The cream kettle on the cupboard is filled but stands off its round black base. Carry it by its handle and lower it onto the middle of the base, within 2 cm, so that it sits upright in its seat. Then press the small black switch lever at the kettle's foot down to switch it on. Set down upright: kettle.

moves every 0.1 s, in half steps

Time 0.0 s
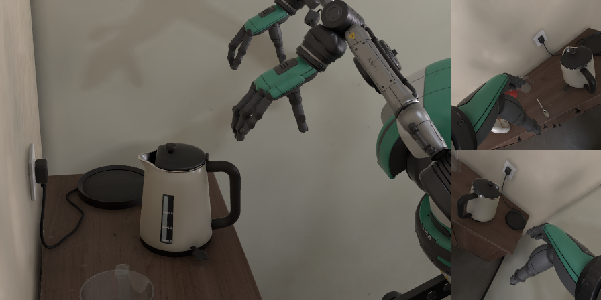C527 R526644648499600500402499480096t515488623i521606624m504606625r487607622l472604602e603655684 L525634535500600499598500520096t515512623i521394624m504394625r487393622l472396602e592626478

hold
Rt507504501i500503499m500501500
Rt537527501i501509496m500509499r500504499
Rt557557487i503525486m500522495r499513495l497504497
Rt548581466i505530479m500538483r497528485l494509493
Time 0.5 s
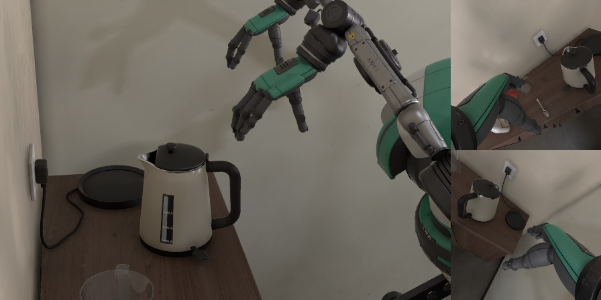C527 R526644648499600500402499480087t554514623i522616620m504618624r487612620l471605602e603655684 L525634536500600499598500520096t515512623i521394624m504394625r487393622l472396602e592626478

Rt508585454i504527478m500534480r496530480l490516486
Rt485558465m501520484r496520485l491516485
Rt480528484i501505494m501508492r498509492l495507493
Ri501500500l498502498
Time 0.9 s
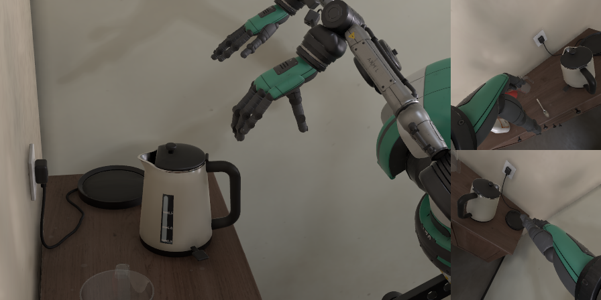C527 R526644648499600500402499480032t563599577i526640601m505652604r483643600l462620589e603655684 L525634536500600499598500520096t515512623i521394624m504394625r487393622l472396602e592626478

Ri499482510m500490508r500496503
Rt501498502i498459510m500463517r502476513l501491505
Rt501497503i497449500m500443511r503453513l504471510
Rt502497502i498464492m500449498r503451503l506457503
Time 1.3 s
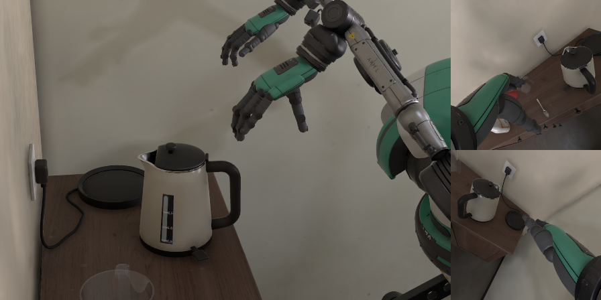C527 R526644648499600500402499480000t561599578i524597613m505613619r485615614l463605598e603655684 L525634536500600499598500520096t515512623i521394624m504394625r487393622l472396602e592626478

Rt504497500r502465494l505465496
Ri500495497m500490495
Rt503498501m500497498r500493496
Rl501497497
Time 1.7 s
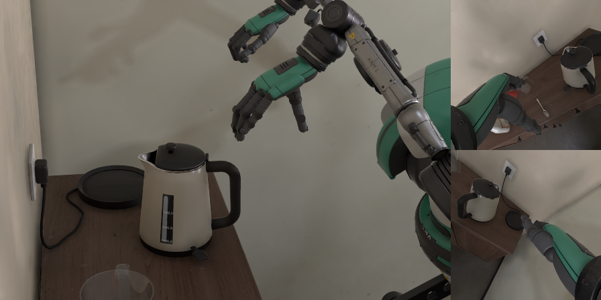C527 R526644648499600500402499480000t564597578i523581605m505585611r487580607l468571594e603655684 L525634536500600499598500520096t515512623i521394624m504394625r487393622l472396602e592626478

R496500494496498501500
R487504487491494501500
R473508472480486502500
R458514454468480502500
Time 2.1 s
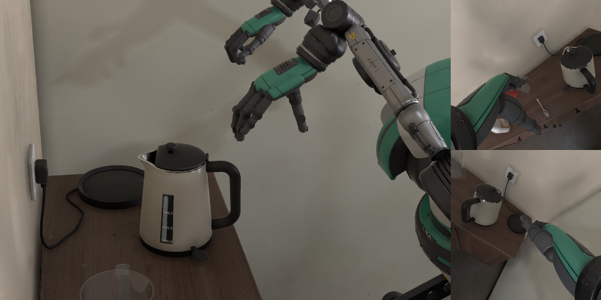C527 R523645645499600493403497475000t565596579i523580605m505585611r486579606l469568591e602655684 L525634535500600499598500520096t515512623i521394624m504394625r487393622l472396602e592626478

R444520441454474504500
R436526432445472507500
R433528429439476513500
R435530428435484516500
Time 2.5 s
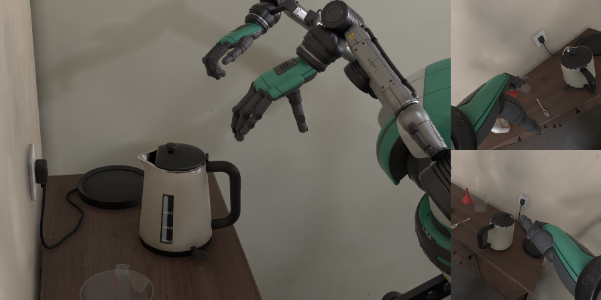C527 R510650630499590457410480461000t565596579i523580605m505584611r486579606l469568591e597660684 L525634535500600499598500520096t515512623i521394624m504394625r487393622l472396602e592626478

R442532432433492518500 L502498501
R450536435433500518500
R459538440432508520500
R468538443433514518500
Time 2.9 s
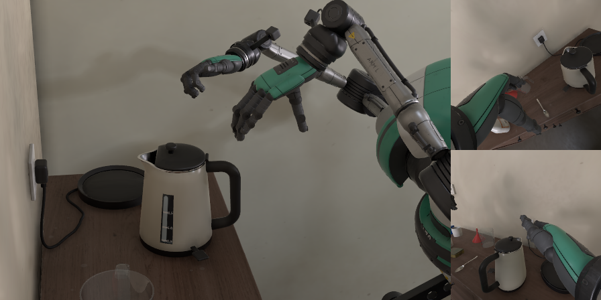C527 R499656615490560421415453475000t565596579i523580605m505584611r486579606l469568591e594678685 L525634536500600499598500520096t515512623i521394624m504394625r487393622l472396602e592626478

R480540447435520518500e509624486
R489542450437524517500e518620478
R500544456440530516500e526610473
R509544459442536515500
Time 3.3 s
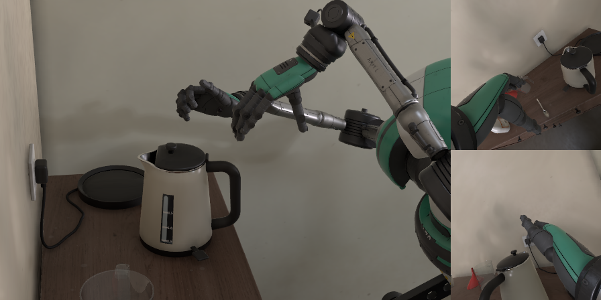C527 R495663604470517406421440515000t565596579i523580605m505584611r486579606l469568591e598703681 L525634536500600499598500520096t515512623i521394624m504394625r487393622l472396602e592626478

R520546460446542511500
R528546461451546509500e518572464
R540546463456550506500e511582449
R548548463460550501500
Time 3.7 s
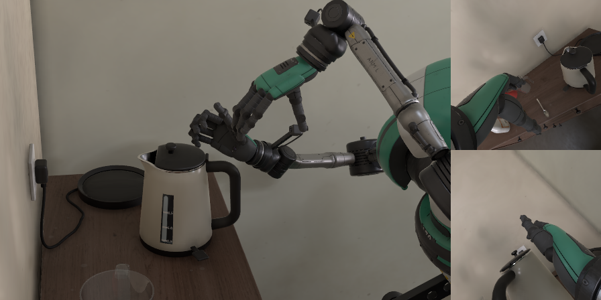C527 R500672597440481422438448560000t565596579i523580605m505584611r486579606l469568591e602719673 L525634536500600499598500520096t515512623i521394624m504394625r487393622l472396602e592626478

R558548458465550497500
R570548454470550490500
R576544456473546487500
R573536459475538485500
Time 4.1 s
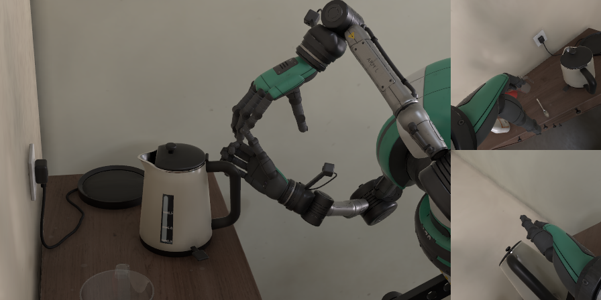C527 R513682590416471455463470588000t565596579i523580605m505584611r486579606l469568591e607740650 L525634536500600499598500520096t515512623i521394624m504394625r487393622l472396602e592626478

R557528468481526487500
R539518479487516489500
R521510488494508494500
hold
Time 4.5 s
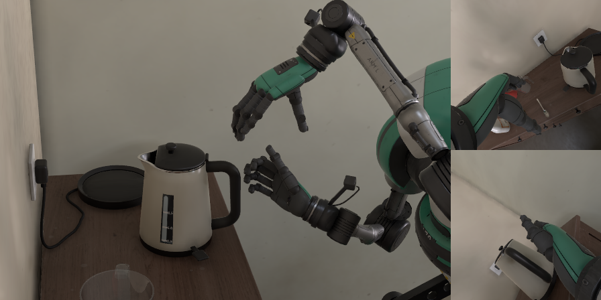C527 R522687585408473471475482595000t565596579i523580605m505584611r486579606l469568591e612747636 L525634535500600499598500520096t515512623i521394624m504394625r487393622l472396602e592626478

hold
hold
R498500499
R485498495
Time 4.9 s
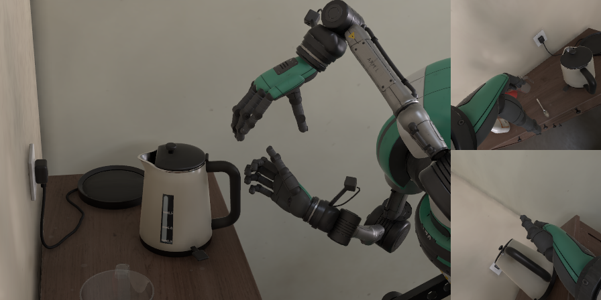C527 R522687585408474471475482595000t565596579i523580605m505584611r486579606l469568591e612747636 L525634536500600499598500520096t515512623i521394624m504394625r487393622l472396602e592626478

R467496491
R446496484
R432496477
R435496474e447498463
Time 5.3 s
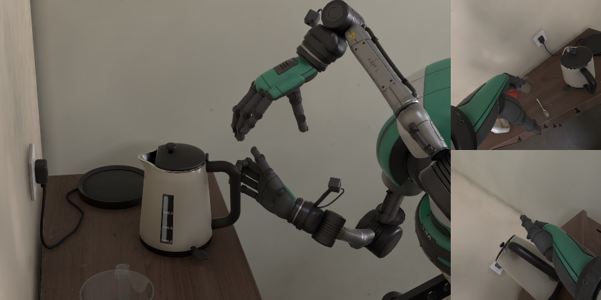C527 R511686582408473471475482595000t565596579i523580605m505584611r486579606l469568591e604748629 L525634536500600499598500520096t515512623i521394624m504394625r487393622l472396602e592626478

R448498472e454496468
R463498471e465496472
R477498473
R488498479
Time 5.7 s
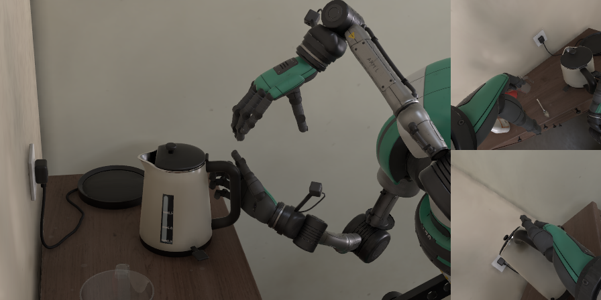C527 R503686576408473471475482595000t565596579i523580605m505584611r486579606l469568591e597747623 L525634536500600499598500520096t515512623i521394624m504394625r487393622l472396602e592626478

R494500485
hold
hold
hold
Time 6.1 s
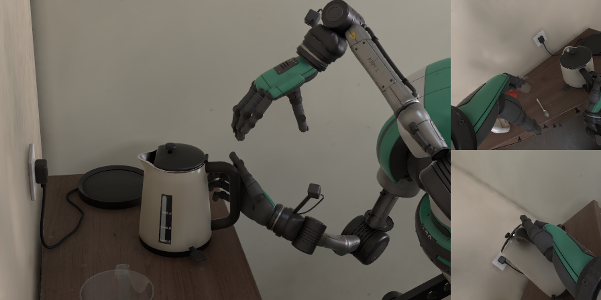C527 R502686574408474471475482595000t565596579i523580605m505584611r486579606l469568591e596747622 L525634536500600499598500520096t515512623i521394624m504394625r487393622l472396602e592626478

hold
Ri499493504m499492504r500493504l498494503
Ri501493504m498492504r499493504
Ri501490499m499491502r500487496l500489495
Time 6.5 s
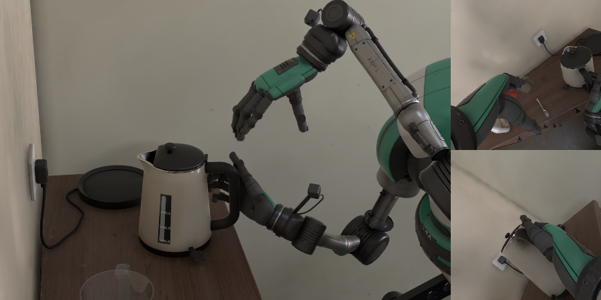C527 R502686574408474471475482595000t565596579i523575608m504579615r486574609l467564594e596747622 L525634536500600499598500520096t515512623i521394624m504394625r487393622l472396602e592626478

Ri500487494m501485494r501486494l502489495
Ri499487494m502486493r501487493l503490494
Ri499488493m501486492r501488492l503492493
Ri499489492m500488491r501489491l503492493
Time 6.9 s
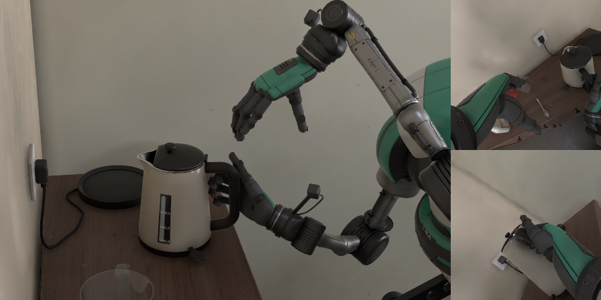C527 R502686574408474471475482595000t565596579i523559601m505562608r487557600l470551585e596747621 L525634535500600499598500520096t515512623i521394624m504394625r487393622l472396602e592626478

Ri499490491m500489491r502490491l503493492
Ri499491491m500490490r502492490l502494492
Ri499492490m501491490r502493490l502495492
Ri499493490m500492489r501494490l502496491
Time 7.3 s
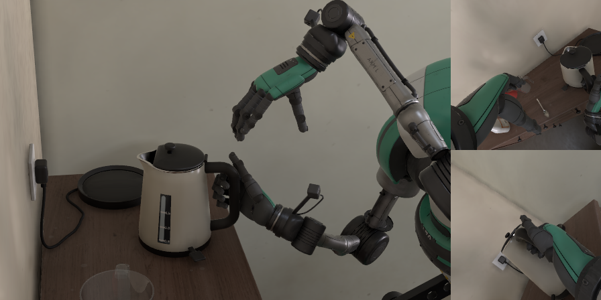C527 R502686574408474471475482595000t565596579i522547589m505548594r489545587l473542575e596747622 L525634535500600499598500520096t515512623i521394624m504394625r487393622l472396602e592626478

Ri499495490m500493489r500495489l502497491
Ri499496490m500494489r500496489l502498491
Ri499497490m500496489r500497489l501498492
Ri500497490m500497489r500498490l501499492
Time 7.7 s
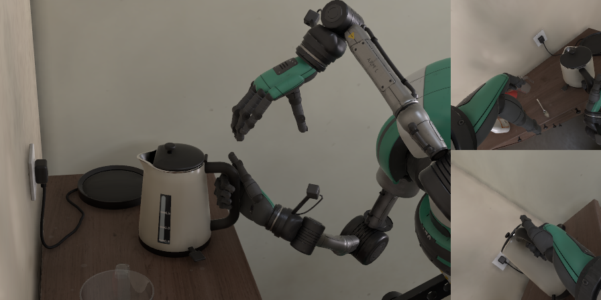C527 R501686574408473471475482595000t565596579i520541577m505539580r490539572l475539566e595747621 L525634535500600499598500520096t515512623i521394624m504394625r487393622l472396602e592626478

Ri500498490m500498489r500499490l500499492
Ri501498490m500499490r500500490l500499492
Ri500499490m500501491r501500490l500499492
Rt499500501i500499490m501501491r501501490l500500492
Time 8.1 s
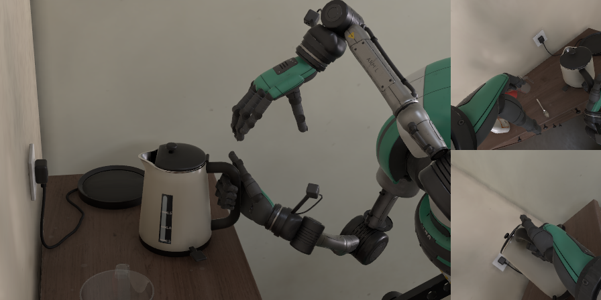C527 R501686575408473471475483595000t566596579i521539571m505537568r490536564l475536562e595747621 L525634536500600499598500520096t515512623i521394624m504394625r487393622l472396602e592626478

R503498497500500500500e496498507
R503496497i500501494m500504497r499503495e489496509
R503492497501502504500i499501492m500506500e488496504
R503484497502504507500i498500491m499507502e485496499
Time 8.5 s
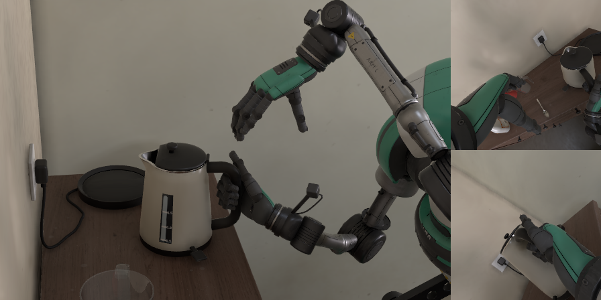C527 R501686575408473473477483596000t566596579i521540570m506537565r490535561l476535560e594746622 L525634536500600499598500520096t515512623i521394624m504394625r487393622l472396602e592626478

R503470497501506509500e475492500
R504456499501506509500m499507501e470490496
R506444502501504511500r500503495
R504440501503502511500
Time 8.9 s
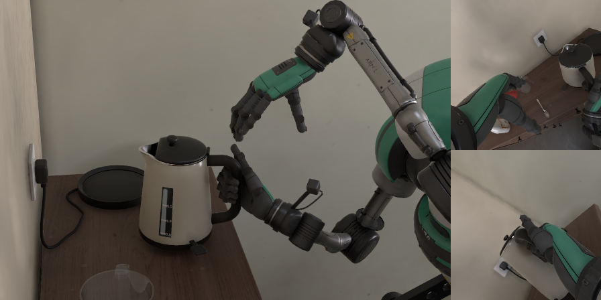C527 R501680575407471476481482597000t565596579i520539570m505537567r490535561l476535559e589745620 L525634535500600499598500520096t515512623i521394624m504394625r487393622l472396602e592626478

R502450501e477488501
R503466499e478488509
R503482499e485494512
Re492498510
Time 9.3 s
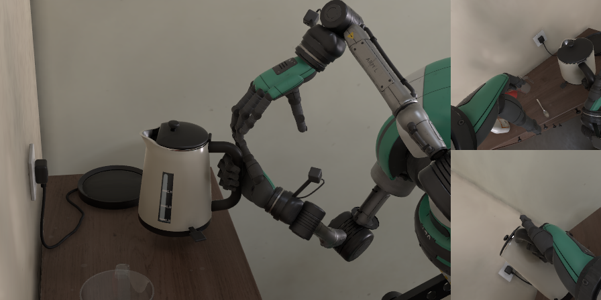C527 R502673575408470476481482597000t565596579i520539570m505537567r490534561l476534559e586743620 L525634536500600499598500520096t515512623i521394624m504394625r487393622l472396602e592626478

hold
hold
hold
R502492501503500505500
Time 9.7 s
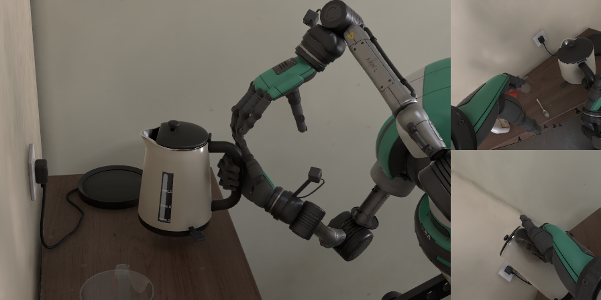C527 R502673575408469476481482596000t565596579i520539570m505537567r490534561l476534559e585743620 L525634536500600499598500520096t515512623i521394624m504394625r487393622l472396602e592626478

R499490504
R492486510
R482480522501500504500
R470476539501500503500
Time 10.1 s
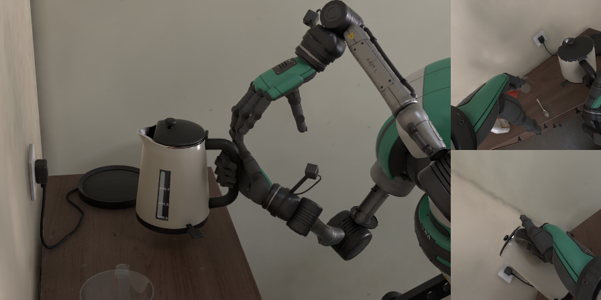C527 R499672577408470476481482597000t565596579i520539570m505537567r490534561l476534559e584743620 L525634535500600499598500520096t515512623i521394624m504394625r487393622l472396602e592626478

R456474555501500503500
R442474571501502503500e478484541
R434478584e477480549
R430484590e482480553
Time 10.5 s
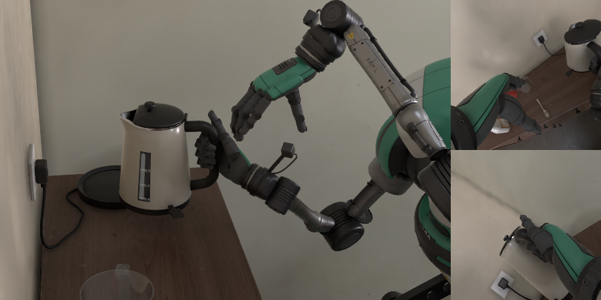C527 R487669591407472477481483597000t565596579i520539570m505537567r490534561l476534559e580739627 L525634536500600499598500520096t515512623i521394624m504394625r487393622l472396602e592626478

R429492592e489480553
R429498592e489480551
R432502589e491480546
R439508583e494482538
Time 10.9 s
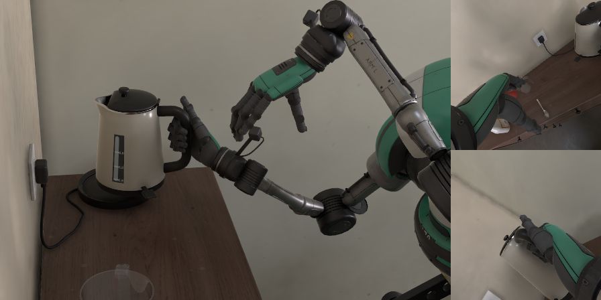C527 R471670611407472477481483597000t565596579i520539570m505538567r490534561l476534559e578735637 L525634536500600499598500520096t515512623i521394624m504394625r487393622l472396602e592626478

R452512568e496486530
R466514552e499490523
R479508533
R490502518
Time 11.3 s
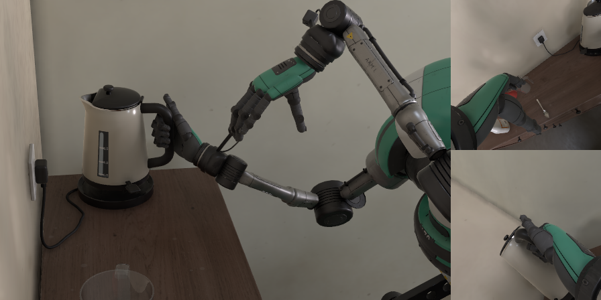C527 R462674622407472477481483597000t565596579i520539570m505538567r490534561l476534559e577733641 L525634536500600499598500520096t515512623i521394624m504394625r487393622l472396602e592626478

R498496506
R502494501
hold
R504490499
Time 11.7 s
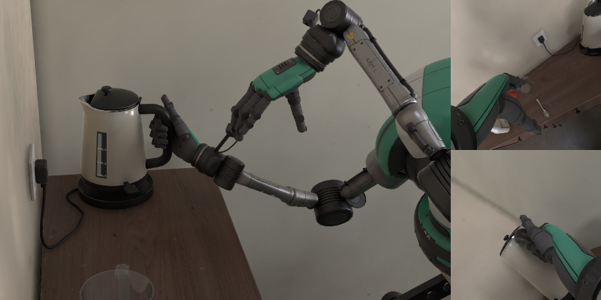C527 R462675623407472477481483597000t565596579i520539570m505538567r490534561l476534559e577733641 L525634536500600499598500520096t515512623i521394624m504394625r487393622l472396602e592626478

hold
R504490499504500508500
hold
R504494499
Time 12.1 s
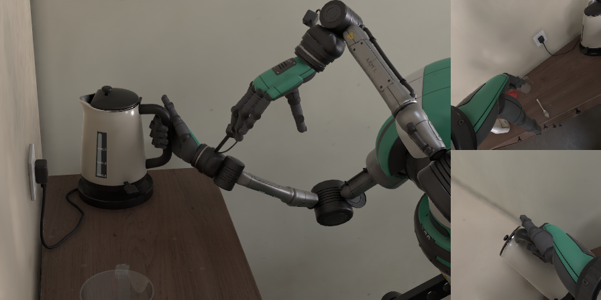C527 R462675623407471477481483597000t565596579i520539570m505538567r490534561l476534559e577733642 L525634536500600499598500520096t515512623i521394624m504394625r487393622l472396602e592626478

R506500502
R508506503501502504500
R506510502
R504510499
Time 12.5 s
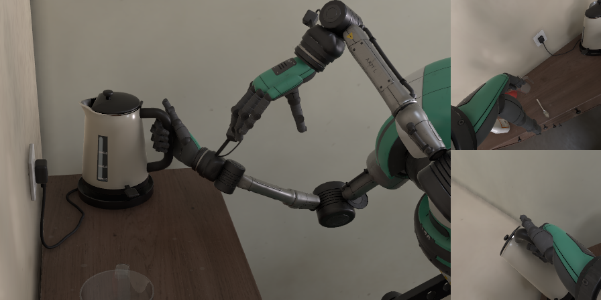C527 R462678624407472478482483597000t565596579i520539570m505538567r490534561l476534559e579734642 L525634536500600499598500520096t515512623i521394624m504394625r487393622l472396602e592626478

R504508499
R505504497501500503500
R504502499502500501500
R504498499
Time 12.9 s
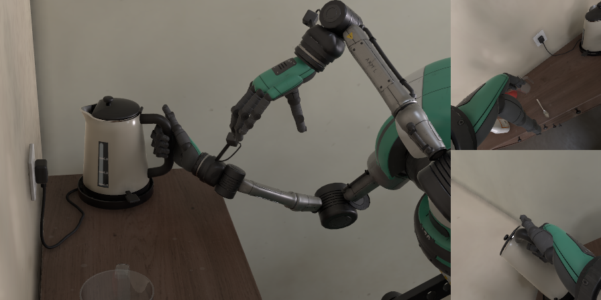C527 R462681624406473478481484597000t565596579i520539570m505538567r490534561l476534559e580735641 L525634536500600499598500520096t515512623i521394624m504394625r487393622l472396602e592626478

R503498499503500503500
hold
hold
R502500501501500498500t500499501i502505498m501509504r498509506l496508500
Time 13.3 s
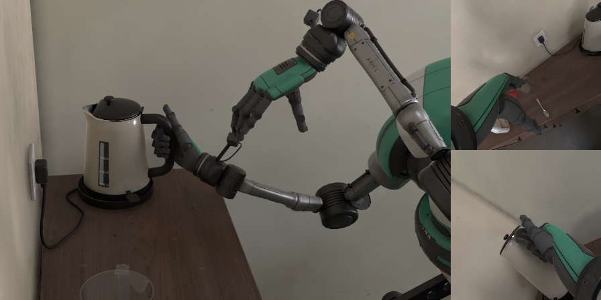C527 R463681624406473478482484597000t566596579i520539570m505538567r490534561l476535559e580735641 L525634536500600499598500520096t515512623i521394624m504394625r487393622l472396602e592626478

R504500501500500500500i503521515m500523522r497526526l494519513
R510498508t499499501i503537527m500538534r497542536l494531522
R516498516t498500501i501554527m499561532r498555532l495542524
R530502525i499543516m500533520r499522516l498525516
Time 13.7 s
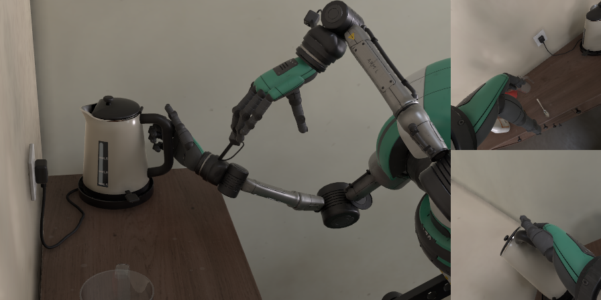C527 R464681625406473478482484597000t565595580i523576599m505578605r487576600l469566585e582735643 L525634535500600499598500520096t515512623i521394624m504394625r487393622l472396602e592626478

R544504527i500513506m500509506r500503505l500505506
R558504521501504498500i501492502m500490501l500493502
R566502511504510493500i501486501r500496501l500493501
R560510484508524482500i500491500e520510496
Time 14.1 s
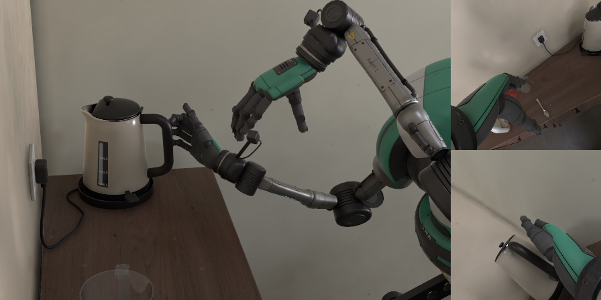C527 R476682629405476481484483597000t564595580i523585605m505585611r487579605l468570591e591737648 L525634536500600499598500520096t515512623i521394624m504394625r487393622l472396602e592626478

R544516456513536473500e485514461
R524520434517540461500
R503524421520540452500i500499500
R480522415521534444500
